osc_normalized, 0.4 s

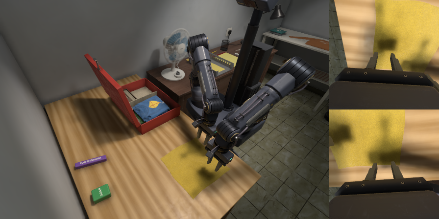R 347 119 61, 9 0 -100, -1 -100 0, 40. L 425 260 73, 8 0 -100, -1 -100 0, 36. Base. Camera 888 473 802, -47 -59 -66, -79 61 2

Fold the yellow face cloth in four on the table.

[0.005, 0.221, -0.024, 0.008, 0.083, -0.007, 0.27, 0.439, -0.212, 0.009, 0.004, 0.070, 0.000, 0.29, 0.000, 0.000, 0.000]
